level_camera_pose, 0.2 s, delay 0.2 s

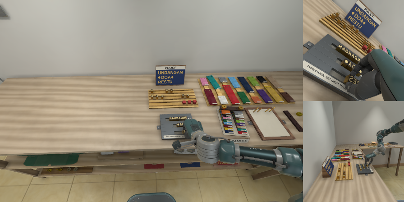R 169 613 292, -1 98 21, -4 -21 98, 6, tips 15 32 124, 16 60 125, 7 45 63, -10 43 56, -22 42 51. Base. Camera 652, 0 78 62, 100 0 0
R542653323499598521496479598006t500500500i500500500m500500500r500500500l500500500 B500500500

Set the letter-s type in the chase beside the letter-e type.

R543655324500600504496496600000t501512497i503488496
